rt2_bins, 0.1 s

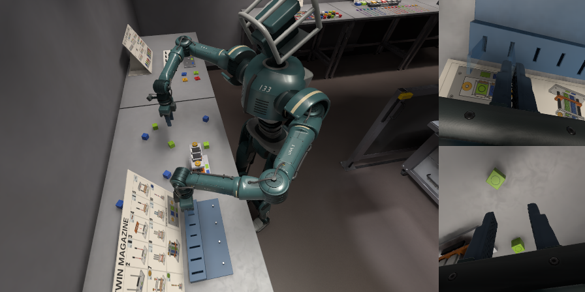R 418 -299 169, -1 0 -100, -57 -82 1, 40. L 535 168 109, -1 0 -100, 35 94 0, 3. Base. Camera 626 581 919, -34 -58 -74, -86 51 -1

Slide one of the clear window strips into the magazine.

0 128 128 128 128 128 128 163 128 128 132 128 128 128 255 128 128 128
